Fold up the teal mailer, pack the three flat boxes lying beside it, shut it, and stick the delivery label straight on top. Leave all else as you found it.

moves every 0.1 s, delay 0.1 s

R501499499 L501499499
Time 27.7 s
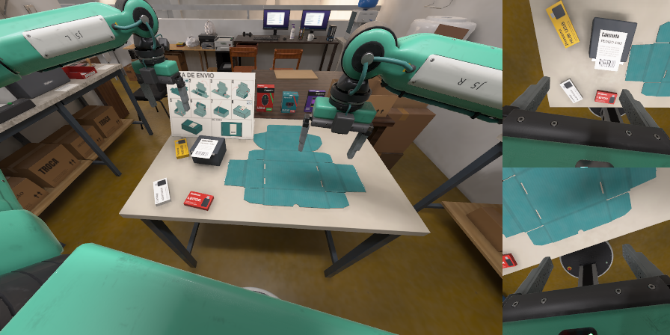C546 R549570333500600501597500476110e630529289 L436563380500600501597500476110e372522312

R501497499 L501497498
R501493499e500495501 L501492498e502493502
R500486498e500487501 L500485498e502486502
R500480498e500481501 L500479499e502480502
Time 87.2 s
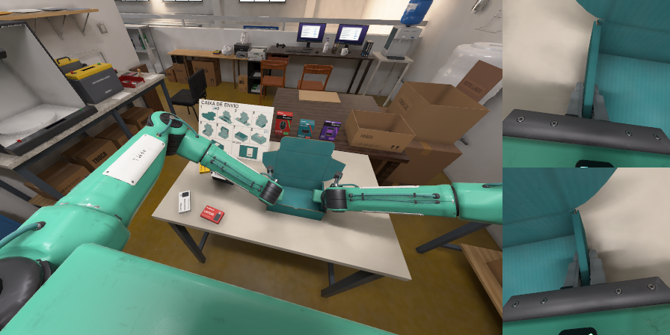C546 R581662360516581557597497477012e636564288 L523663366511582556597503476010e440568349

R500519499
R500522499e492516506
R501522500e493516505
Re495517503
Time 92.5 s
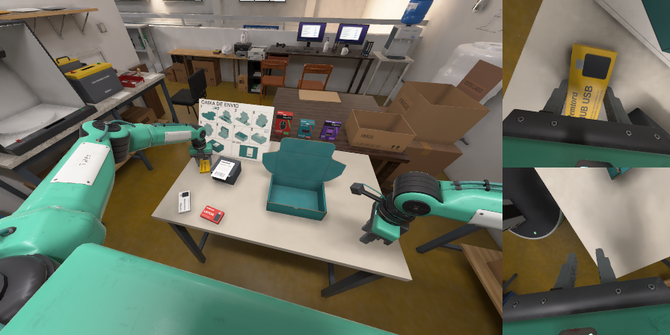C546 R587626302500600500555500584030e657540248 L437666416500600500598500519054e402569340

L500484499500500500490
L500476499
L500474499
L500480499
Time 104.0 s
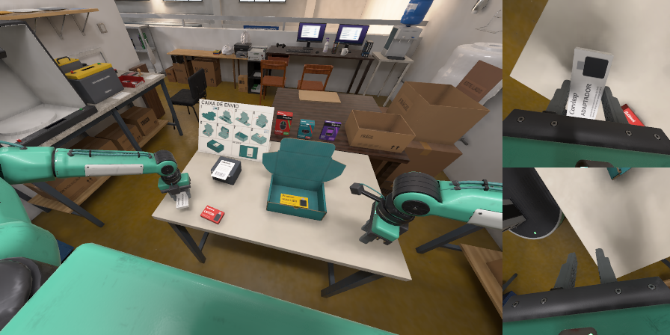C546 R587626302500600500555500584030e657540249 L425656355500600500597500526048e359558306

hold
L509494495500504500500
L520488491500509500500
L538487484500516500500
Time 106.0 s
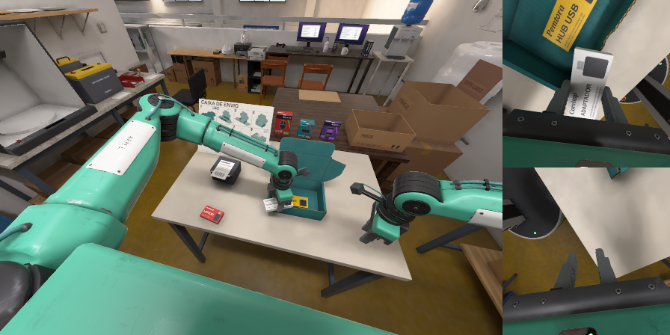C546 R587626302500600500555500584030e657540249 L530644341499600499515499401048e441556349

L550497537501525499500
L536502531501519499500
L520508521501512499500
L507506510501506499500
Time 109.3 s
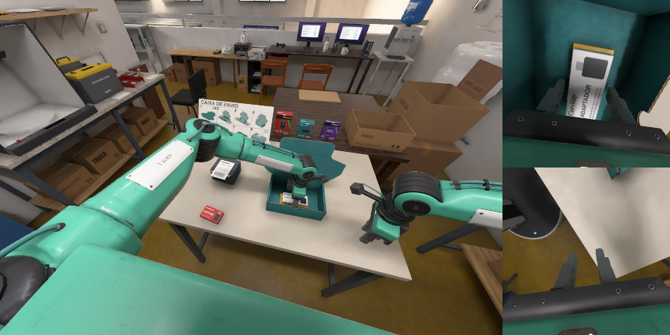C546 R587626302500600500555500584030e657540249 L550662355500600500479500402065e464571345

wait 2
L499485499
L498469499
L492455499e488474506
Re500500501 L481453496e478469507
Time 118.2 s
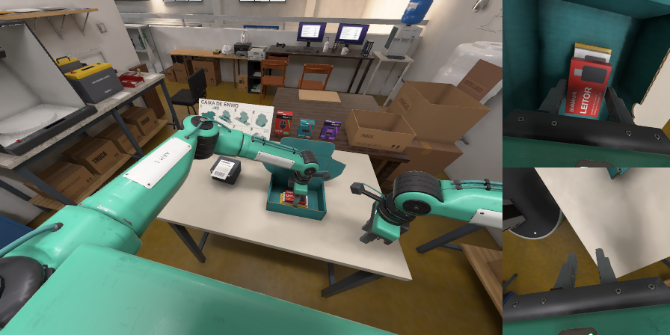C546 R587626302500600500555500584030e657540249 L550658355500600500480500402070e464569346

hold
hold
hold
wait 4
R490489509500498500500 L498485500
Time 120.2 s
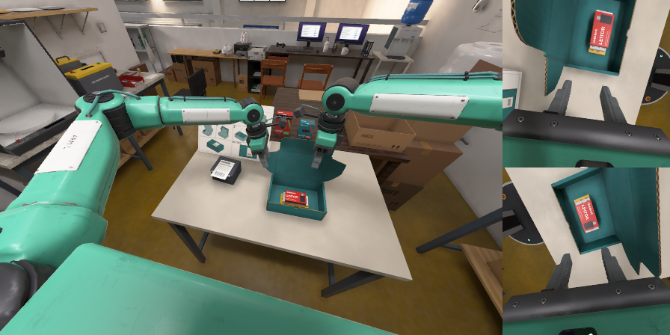C546 R554596355500600500534500594050e624524292 L515613372532595494480500402040e412552345

R478487559501493500503e452509534 L482483541498500491500
R478489559501494500500e448512533 L496502526499500495500
R480492559501494500500e444515531 L507518509
R483501553501495500500e444520528 L509517499
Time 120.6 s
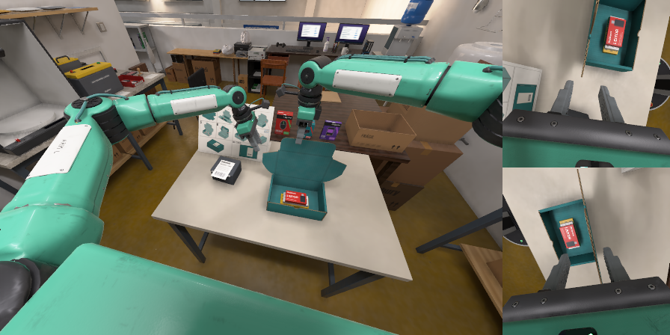C546 R544591380500600499525501597053e605527305 L510610385541591491480499402040e406554342

R487511544501495500500e449526523
R493522526e467525515
R498527509502499500503e487520508
R503520500
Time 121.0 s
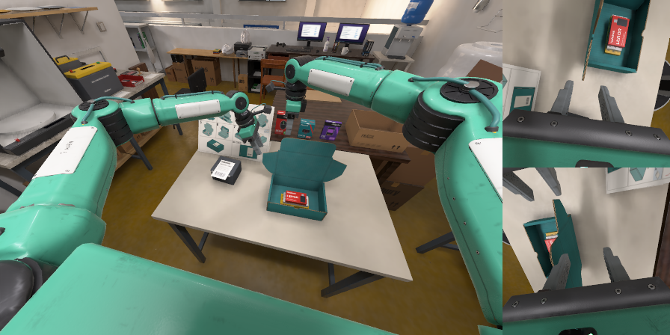C546 R539597396500600499520501598055e586535314 L511613385541591491480500402040e408556342

hold
L501499498
hold
R500499498
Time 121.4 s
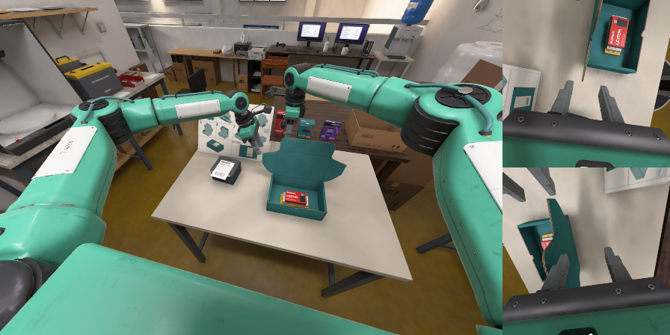C546 R539601396500600500520500598056e586537315 L511613385541591491480500402040e408556343

hold
hold
hold
hold
L501499498
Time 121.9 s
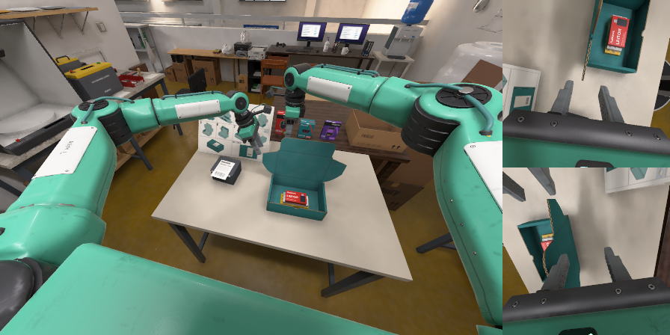C546 R539601396500600501520500598056e586537315 L511613385541591491480500402040e408556343

R502499497 L502499498
L503499498
hold
hold
hold
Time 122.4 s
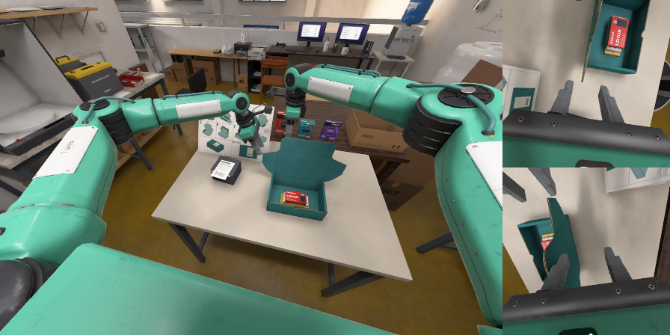C546 R540601396500600501520500598056e587537314 L512613385541591491480500402040e408556343

R500498494 L505509498
R499498489500501500500 L510519498
R500498487 L514524497500501500500
R500499488499501500500 L513521498
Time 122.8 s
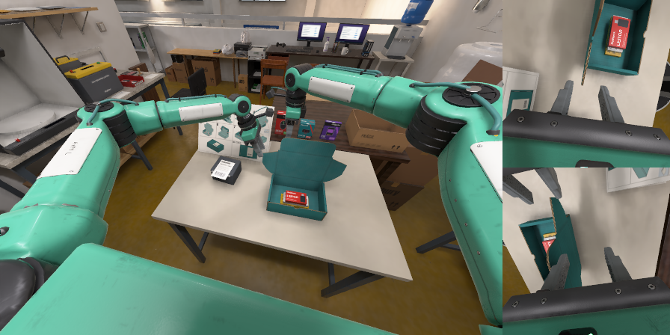C546 R539600393500600501521500598056e589536314 L514618385541591491480500402040e411560344

R500499492 L508513498
hold
L500499498
L500499498500500500460
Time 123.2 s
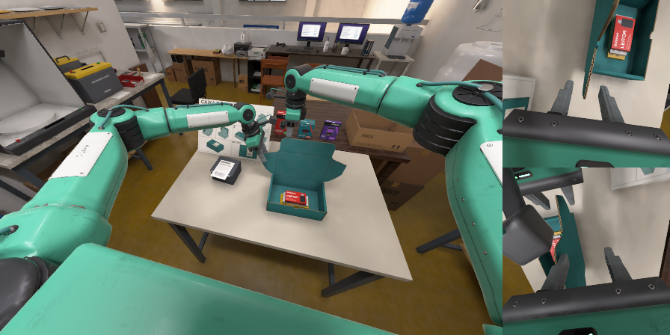C546 R539600391500600500521500598056e590536313 L517623385541591491479500402040e413562344

R501499498
L501499499
hold
R500499497
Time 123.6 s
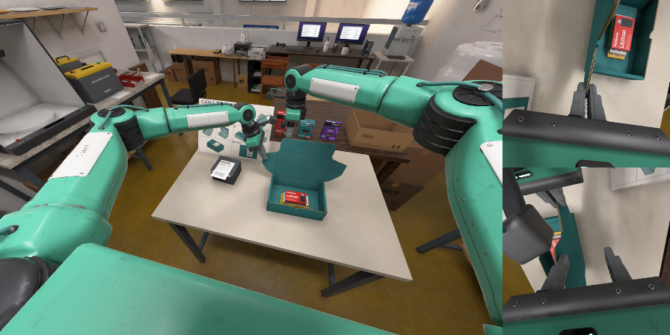C546 R539600391500600500521500598056e590536313 L517623385541591491479500402002e413562344

R499500491 L501501498
R498501484 L501503498
R497505481
R497508481500500500500e507500498 L501504499
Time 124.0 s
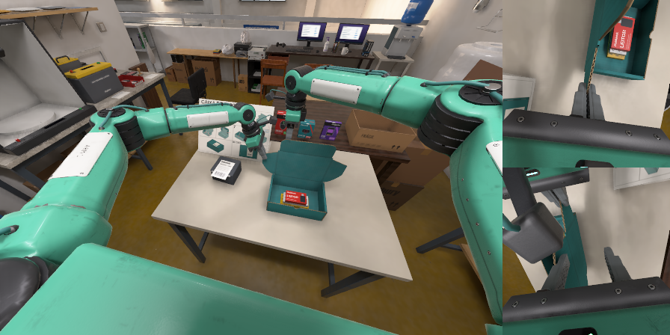C546 R538601388500600500521500598055e594535312 L517623385541591491478501402002e413562344

R497513483e505502499 L501504500499499500500
R498516484500500500487e505504500
R498517485
R498516485
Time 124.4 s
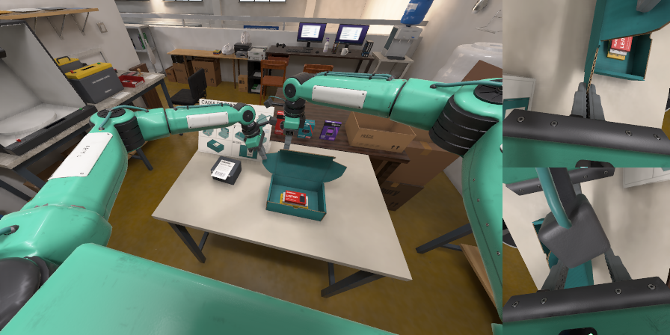C546 R537604382500600500521500598048e596534312 L517623385541591492479501402002e413562345

R499518488500500500505
R500519491
R501521495
R501521497499500499488
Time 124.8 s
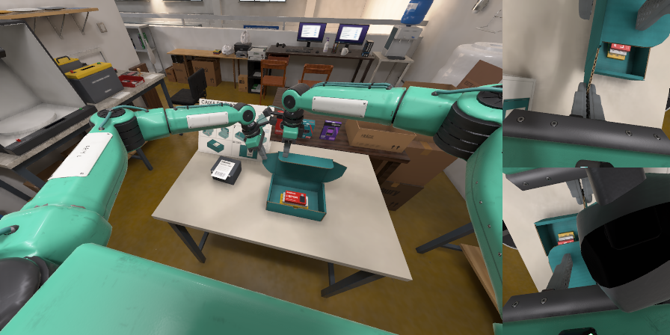C546 R536610378500600500521500598046e599536311 L517623385541591492478501402003e413562345

R502521501e494511504
R502521505500500500475e494512504
R503519508e494513504
R502517506500500500521
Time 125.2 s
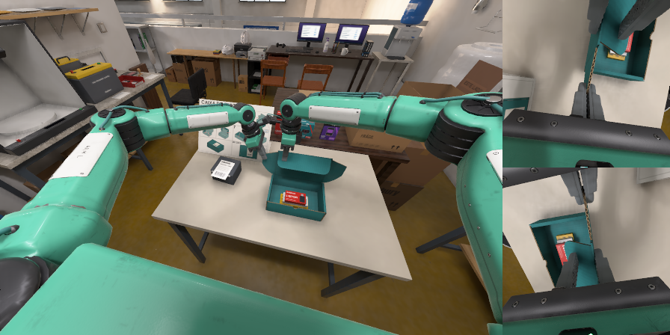C546 R536617379500600500522500598019e598540312 L517623385541591491479500402002e413562345

R501505500
R499489492500500500532
R499478490
R501474492
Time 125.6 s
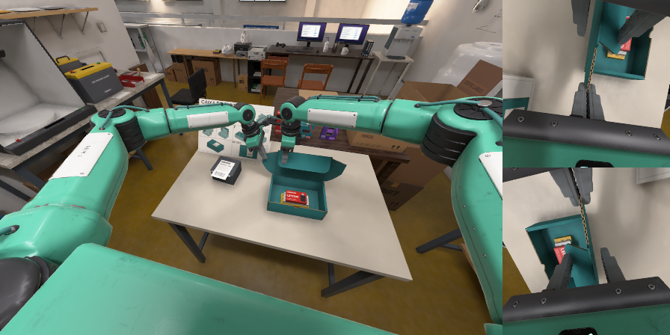C546 R536619379500600499521501598047e597541312 L517623385542590491479500402002e413562344

R508472495e506485495
R516472496e511485492
R530472495501500503500e526487485
R543475493502500506500e540494479
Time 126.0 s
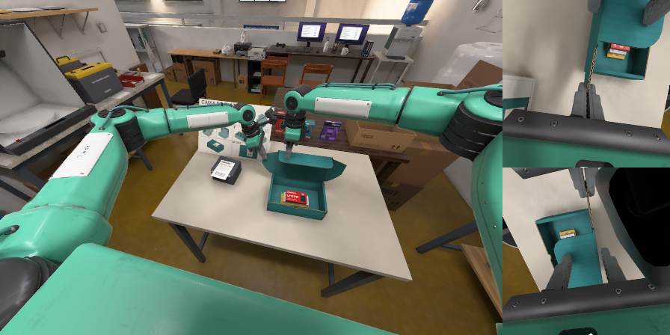C546 R539608377500600500521500598047e601534309 L517623385542590491479500402002e413562345

R552478493502500509500e547499474
R554482493502500510500e545504473
R553483494502500510500e542506471
R552483493502500509496e539508470
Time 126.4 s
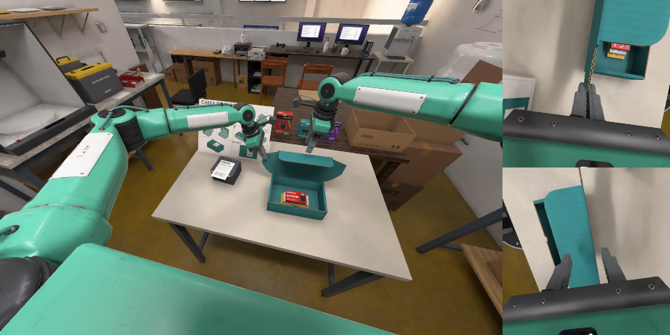C546 R558599375489599503521500598047e620533299 L517623385542591491479500402002e413562345

R553486493502500510500e536510470
R553491492502500511500e534513469
R553502492502500511500e530519472
R550514492502500510500e526523474
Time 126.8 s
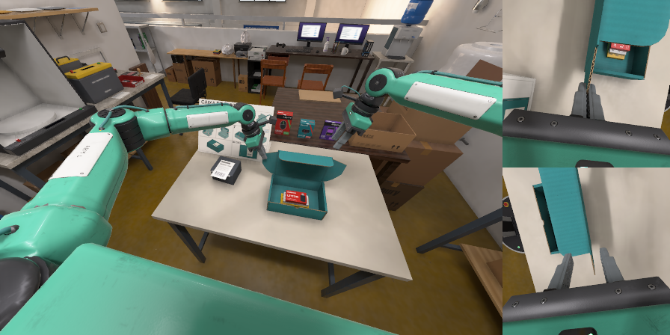C546 R580593372474596506521500598043e636536285 L517623385542591491479500402002e413562345

R544527492502500510500e521527479
R534536492502500509500e516530484
R517539495501500506497e508526492
R502536499e500518502
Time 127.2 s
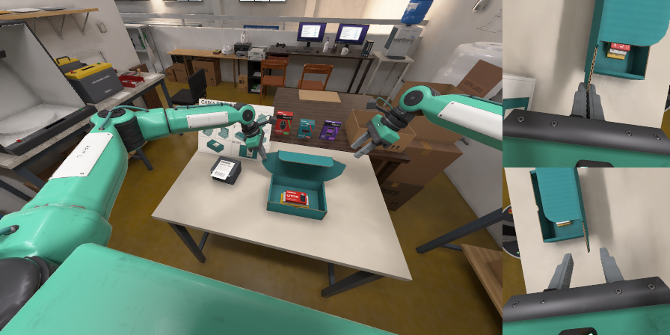C546 R600606368459591509521500598042e647549273 L517623385541591491479500402002e412562345

R495522500
hold
hold
hold
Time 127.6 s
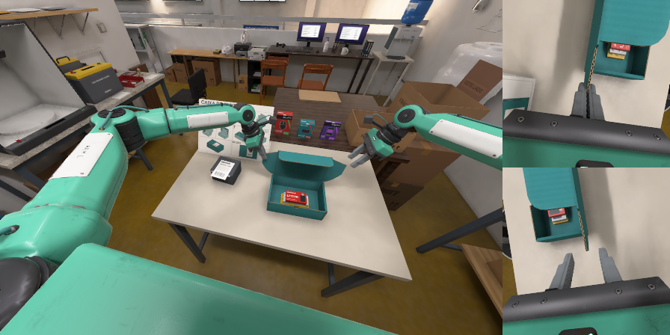C546 R599614368459591509521500598040e647551274 L517623385541591491479500402002e413562345

hold
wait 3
R498500501
hold
hold
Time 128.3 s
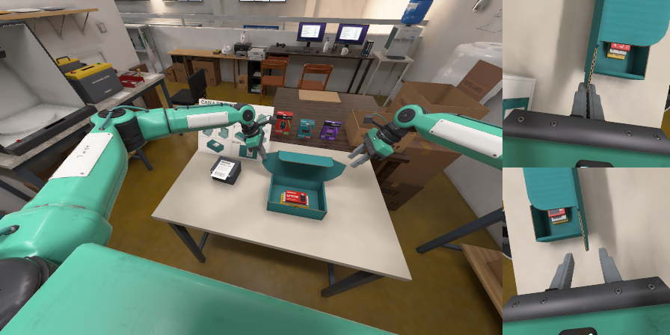C546 R599614369459591509521500598040e646551275 L517623385541591491479500402002e413562345

hold
R496509500
R491519502
R489524502
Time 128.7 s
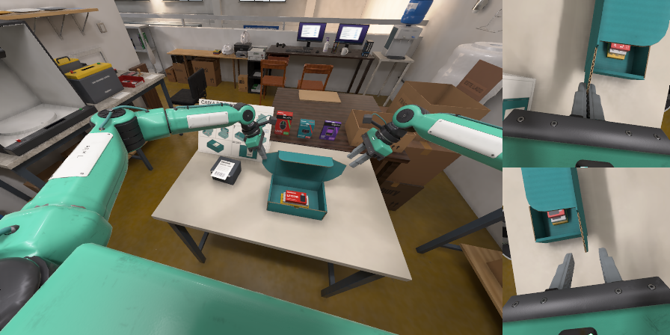C546 R599615369459591509521500598040e646552275 L517623385542591491479500402002e413562345

R490522502
R494514501
hold
hold
